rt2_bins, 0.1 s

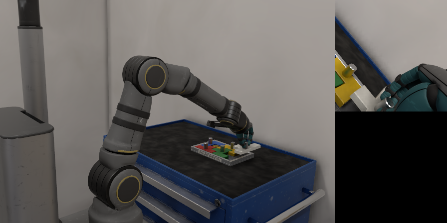R 586 14 67, 33 8 -94, 93 17 34, 9, tips 13 28 104, 20 50 105, 5 49 105. Base. Camera -323 -623 437, 64 73 -24, 76 -65 3

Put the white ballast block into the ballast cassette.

0 125 131 125 128 128 129 255 128 128 128 128 128 128 128 128 128 128 128 128
